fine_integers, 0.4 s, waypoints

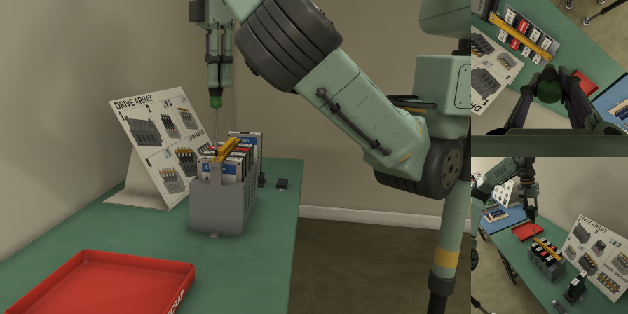R 596 -61 336, 1 -3 -100, -56 82 -3, 31. Base. Camera 406 682 385, 19 -95 -27, -98 -20 1
59648,-6076,33553,-9275,29989,-492,3061,0,0,0

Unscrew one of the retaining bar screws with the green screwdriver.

59662,-6271,33583,6095,30665,-413,105,2,2,0
